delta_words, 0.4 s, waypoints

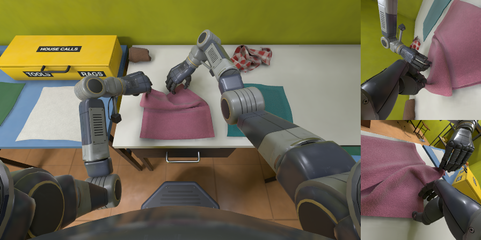R -4 603 481, -7 100 6, -89 -4 -46, 44, tips 16 17 124, 21 77 125, 4 77 125, -12 77 122, -27 79 109. L -141 540 423, 3 86 51, -95 19 -25, 0, tips 14 -45 123, 23 -53 127, 4 -44 123, -13 -47 122, -28 -49 109. Base. Head 0 62. Camera 1400, 0 88 47, 100 0 0

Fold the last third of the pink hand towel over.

R right 1 down 5 near 1 tipaway 0 close 9t499504500i500495500m500495500r500495500l500495500 L down 1 tipaway 0t507463477i495528486m502507496r500500500l500499500 B500500500 E500500
